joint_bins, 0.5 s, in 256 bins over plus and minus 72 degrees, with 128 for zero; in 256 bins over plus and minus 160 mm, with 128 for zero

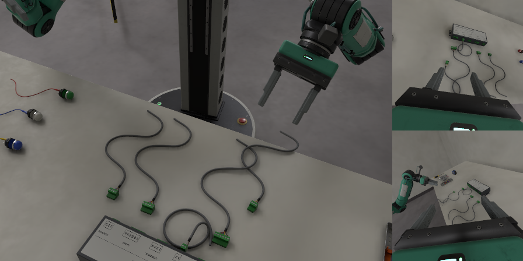R joints 40 26 -10 118 -105 77 -4, 594 -123 320, 45 84 -31, 85 -51 -15, 110. L joints 27 47 -4 113 -122 81 13, 635 372 188, 67 -29 -68, -25 -95 16, 64. Torso joints 638. Camera 1200 374 695, -66 -20 -72, -29 96 0

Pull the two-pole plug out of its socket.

128 128 128 128 128 128 128 255 165 107 94 89 110 142 128 106 129
